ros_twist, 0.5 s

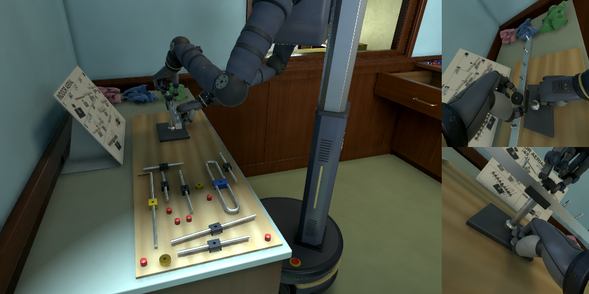R 473 164 791, 26 24 -94, 71 60 35, 0, tips 34 67 99, 20 42 63, 5 40 64, -10 37 58, -22 37 55. L 482 212 945, -1 0 -100, -96 28 1, 22, tips 16 -21 124, 15 -73 125, 6 -43 73, -10 -41 64, -22 -40 57. Base. Camera -166 1140 1298, 37 -80 -46, -91 -42 -1

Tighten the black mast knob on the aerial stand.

right_twist: {linear: {x: 0.000, y: 0.000, z: 0.000}, angular: {x: 0.00, y: 0.00, z: 0.00}}
right_gripper: {position: 0.000}
right_thumb: {thumb_x: 0.000, thumb_y: 0.000, thumb_z: 0.000}
right_index: {index_x: 0.000, index_y: 0.000, index_z: 0.000}
right_middle: {middle_x: 0.000, middle_y: 0.000, middle_z: 0.000}
right_ring: {ring_x: 0.000, ring_y: 0.000, ring_z: 0.000}
right_little: {little_x: 0.000, little_y: 0.000, little_z: 0.000}
left_twist: {linear: {x: 0.000, y: 0.000, z: 0.002}, angular: {x: 0.00, y: -0.01, z: 1.10}}
left_gripper: {position: 0.016}
left_thumb: {thumb_x: 0.000, thumb_y: -0.008, thumb_z: 0.000}
left_index: {index_x: 0.001, index_y: 0.001, index_z: 0.000}
left_middle: {middle_x: 0.000, middle_y: -0.002, middle_z: 0.002}
left_ring: {ring_x: 0.000, ring_y: 0.001, ring_z: 0.002}
left_little: {little_x: 0.001, little_y: 0.001, little_z: 0.002}
cmd_vel: {linear: {x: 0.000, y: 0.000}, angular: {z: 0.000}}
